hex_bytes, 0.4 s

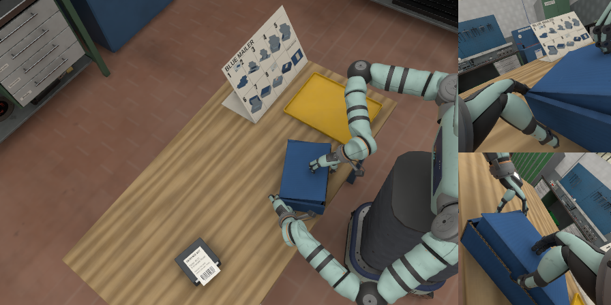R 215 1312 630, -7 100 1, -99 -7 8, 54, tips 12 7 105, 18 72 105, 3 74 105. L 69 1370 529, 22 87 44, 70 17 -69, 81, tips 13 11 103, 17 -79 106, 3 -90 105. Base. Camera 1423, -9 87 48, 99 10 0

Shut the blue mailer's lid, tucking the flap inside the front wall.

815798889ACD7EE800579800800800800800800800800800800800800800800800000800800800800800800800800800800800800
